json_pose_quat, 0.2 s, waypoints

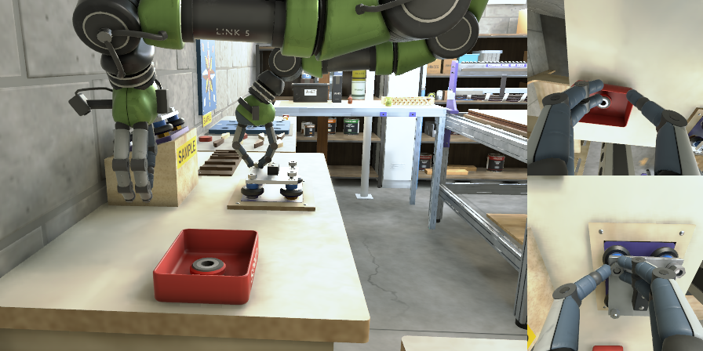R 583 -91 68, 0 0 -100, -91 -41 0, 8, tips 0 -13 145, 12 12 146, -12 12 146. L 562 366 126, 0 0 -100, 38 -93 0, 32, tips 0 25 145, 12 -25 146, -12 -25 147. Base. Camera 176 871 291, 36 -90 -24, -93 -37 0
{"right": {"position": [0.583, -0.091, 0.068], "rotation": [0.002, 0.839, -0.544, -0.001], "gripper": 0.008, "thumb": [0.000, -0.013, 0.145], "index": [0.012, 0.012, 0.146], "middle": [-0.012, 0.012, 0.146]}, "left": {"position": [0.562, 0.366, 0.126], "rotation": [0.002, 0.982, 0.191, 0.000], "gripper": 0.032, "thumb": [0.000, 0.025, 0.145], "index": [0.012, -0.025, 0.146], "middle": [-0.012, -0.025, 0.147]}, "base": [0.000, 0.000, 0.000]}

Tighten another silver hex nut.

{"right": {"position": [0.583, -0.091, 0.072], "rotation": [0.002, 0.887, -0.461, -0.001], "gripper": 0.013, "thumb": [0.000, -0.016, 0.145], "index": [0.012, 0.015, 0.146], "middle": [-0.012, 0.015, 0.146]}, "left": {"middle": [-0.012, -0.025, 0.146]}}
